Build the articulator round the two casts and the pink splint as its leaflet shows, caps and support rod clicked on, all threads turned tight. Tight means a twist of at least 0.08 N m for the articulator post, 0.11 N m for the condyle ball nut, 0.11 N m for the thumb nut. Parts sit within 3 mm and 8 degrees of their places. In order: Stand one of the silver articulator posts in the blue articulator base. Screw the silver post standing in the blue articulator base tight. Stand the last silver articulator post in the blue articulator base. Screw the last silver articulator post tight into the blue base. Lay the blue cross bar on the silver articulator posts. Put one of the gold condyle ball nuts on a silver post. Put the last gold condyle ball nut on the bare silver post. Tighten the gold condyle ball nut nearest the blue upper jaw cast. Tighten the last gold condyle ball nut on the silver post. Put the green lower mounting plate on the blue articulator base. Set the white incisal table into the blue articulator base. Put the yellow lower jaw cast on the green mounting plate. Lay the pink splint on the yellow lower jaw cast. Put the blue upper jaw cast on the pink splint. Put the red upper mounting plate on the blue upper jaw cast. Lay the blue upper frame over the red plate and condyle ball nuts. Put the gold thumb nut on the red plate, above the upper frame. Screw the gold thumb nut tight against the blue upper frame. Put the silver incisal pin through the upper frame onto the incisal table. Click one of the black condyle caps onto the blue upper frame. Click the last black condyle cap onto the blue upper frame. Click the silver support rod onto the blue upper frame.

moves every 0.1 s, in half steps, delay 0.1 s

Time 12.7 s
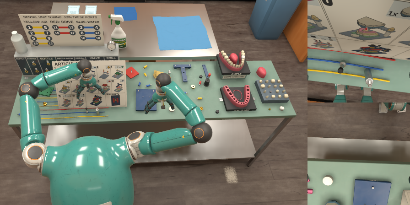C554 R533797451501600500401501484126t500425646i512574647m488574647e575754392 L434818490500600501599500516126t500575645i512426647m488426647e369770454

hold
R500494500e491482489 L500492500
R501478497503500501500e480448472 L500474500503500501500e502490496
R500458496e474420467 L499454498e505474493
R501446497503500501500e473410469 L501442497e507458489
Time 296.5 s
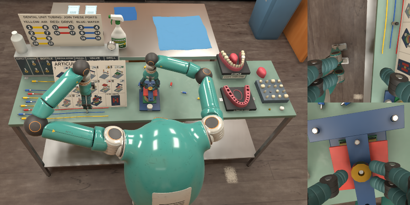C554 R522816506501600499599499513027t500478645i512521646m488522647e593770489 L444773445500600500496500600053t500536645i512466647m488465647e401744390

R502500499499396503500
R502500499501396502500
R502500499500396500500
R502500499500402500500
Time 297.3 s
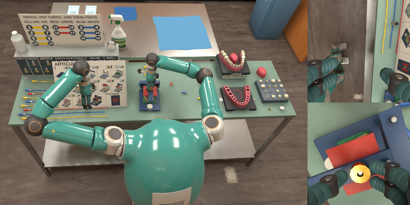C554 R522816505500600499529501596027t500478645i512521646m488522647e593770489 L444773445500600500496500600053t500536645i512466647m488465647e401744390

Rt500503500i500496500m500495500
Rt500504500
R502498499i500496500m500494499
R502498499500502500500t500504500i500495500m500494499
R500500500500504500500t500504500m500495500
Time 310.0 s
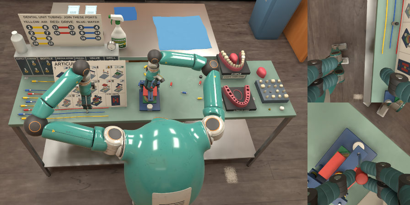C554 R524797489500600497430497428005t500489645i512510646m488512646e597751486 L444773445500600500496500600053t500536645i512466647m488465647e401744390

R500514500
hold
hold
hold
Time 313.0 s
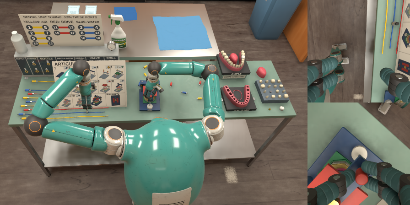C554 R524817489498600498430497428011t500486645i512513646m488515646e599762488 L444773445500600500496500600053t500536645i512466647m488465647e401744390

R500482500502500499500i500509500
R508464498503500498500
R541462491503498498500t500497500
R580470482
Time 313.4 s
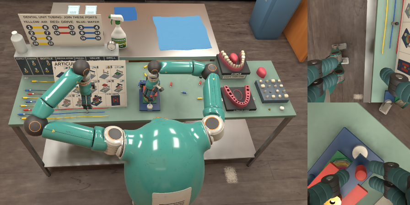C554 R525812489499600500430499428026t500478645i512521646m488521646e602758487 L444773445500600500496500600053t500536645i512466647m488465647e401744390

R607486478502496499500
R619500478
R624514482499496498500
R623522490497496499500
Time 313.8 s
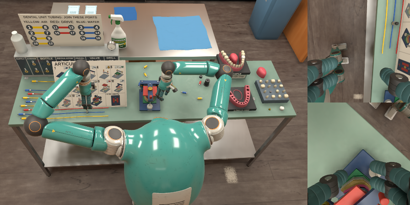C554 R548810484499600501432500427027t500477645i512522646m488522647e626757480 L444773445500600500496500600053t500536645i512466647m488465647e401744390

R621530498497496499500
R620534505
R620536505499496498500
R620536505e591490409
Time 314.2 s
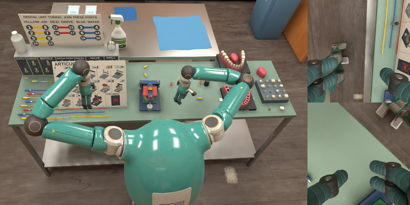C554 R578818484500600500435500424027t500477645i512522646m488522647e650759464 L444773445501600500496500600053t500536645i512466647m488465647e401744390

R620536505500496500500e578482403
R620536505500496500500e567478400
R620536505
R620536505502496499500
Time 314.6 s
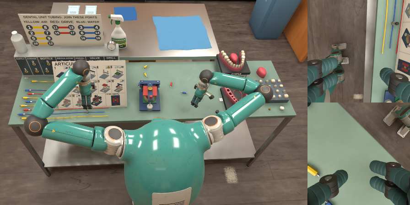C554 R601825484499600500436500423027t500477645i512522646m488522647e665755443 L444773445500600500496500600053t500536645i512466647m488465647e401744390

R619536506
R611534505499496498500
R590528504
R565520502
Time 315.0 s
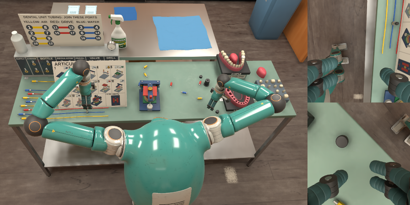C554 R625832485500600499438499421027t500477645i512522646m488522647e669750429 L444773445500600500496500600053t500536645i512466647m488465647e401744390

R535508501502500499500
R512502500
hold
hold
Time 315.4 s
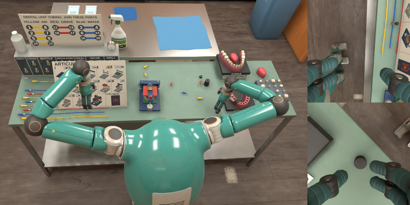C554 R632834485500600500438500421027t500477645i512522646m488522647e669749427 L444773445500600500496500600053t500536645i512466647m488465647e401744390

R498500501
R498500501
R497500502
hold
hold
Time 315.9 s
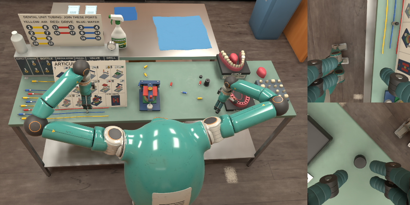C554 R631834486500600500439500421027t500477645i512522646m488522647e669749427 L444773445500600500496500600053t500536645i512466647m488465647e401744390

hold
R502524499
R502546499
R502550499
R500540500
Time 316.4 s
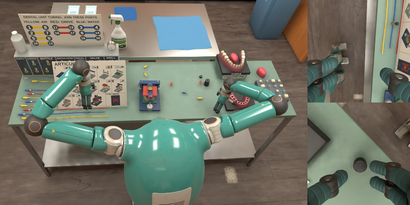C554 R631840485500600500438500421027t500477645i512522646m488522647e669752430 L444773445500600500496500600053t500536645i512466647m488465647e401744390

R499524498
hold
hold
hold
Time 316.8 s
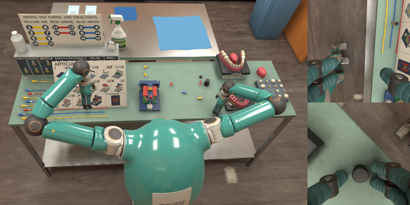C554 R631844485500600500438500421027t500477645i512522646m488522647e669753431 L444773445500600500496500600053t500536645i512466647m488465647e401744390

hold
hold
R502500499
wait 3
R499500503t500504500i500496500m500495500
hold
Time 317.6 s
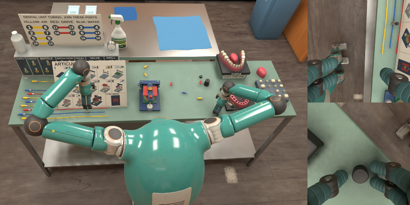C554 R631844485500600500438500421024t500479645i512520646m488520647e669753430 L444773445500600500496500600053t500536645i512466647m488465647e401744390

R498498501t500504500
Rt500504500i500496500m500495500
Rt500504500i500496500
Ri500496500
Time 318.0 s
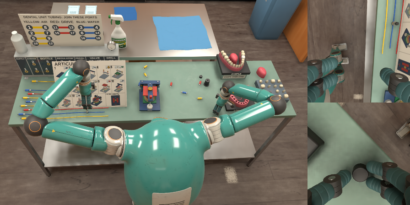C554 R631844485500600500438500421016t500483645i512517646m488515647e669753431 L444773445500600500496500600053t500536645i512466647m488465647e401744390

Rt500503499i500498499m500498499
R500498500t500508496i500494497m500493497
R500486500t500514494i500490496m500489495
R497472502t500514494m500489496
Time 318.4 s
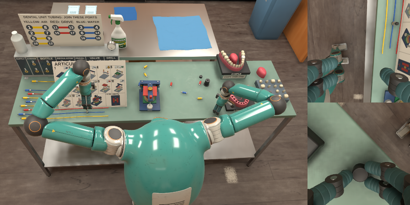C554 R631842486500600500438500421012t500485644i512515645m488514646e669752430 L444773445500600500496500600053t500536645i512466647m488465647e401744390

R466460513500498500500t500514494i500490497m500489496
R432456525
R407460535
R396466539500498500500e470530584
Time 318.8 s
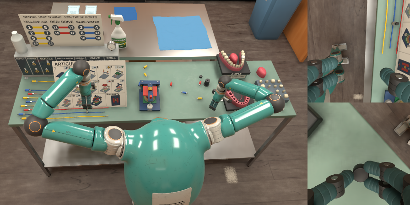C554 R619834490500600500439500421012t500485644i512514646m488514646e667755437 L444773445500600500496500600053t500536645i512466647m488465647e401744390

R390470542e457528594
R390470542500498500500e446526595
R389470540
R389468540500498500500
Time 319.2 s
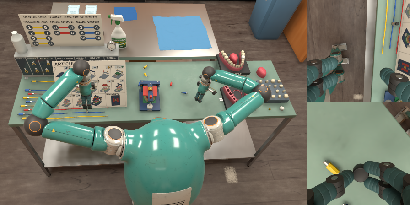C554 R595828499500600500440500420012t500485644i512514646m488514646e656761458 L444773445500600500496500600053t500536645i512466647m488465647e401744390

R391470539500496500500
R389468540
R389468540
R391468539500498500500
